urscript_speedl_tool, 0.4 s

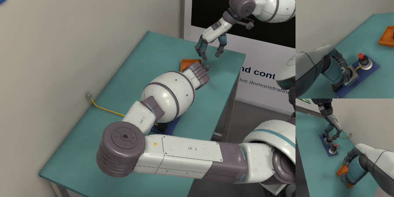R 228 969 1150, 0 100 0, -98 0 -19, 36, tips 21 30 153, 30 86 154, 5 86 154. L 38 1050 950, 0 100 -1, 82 -1 -57, 30, tips 23 -32 153, 30 -82 154, 6 -83 155. Camera 1133, -4 73 68, 100 5 0

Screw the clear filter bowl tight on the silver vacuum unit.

speedl(in_tool([0.000, 0.000, 0.000, 0.00, 0.00, 0.00]), a=5) # right
rq_move(178) # right
set_thumb([0.000, 0.000, 0.000]) # right
set_index([0.000, 0.000, 0.000]) # right
set_middle([0.000, 0.000, 0.000]) # right
speedl(in_tool([-0.004, 0.003, 0.000, 0.00, 0.01, 1.56]), a=5) # left
rq_move(222) # left
set_thumb([0.000, 0.000, 0.000]) # left
set_index([0.000, 0.000, 0.000]) # left
set_middle([0.000, 0.000, 0.000]) # left
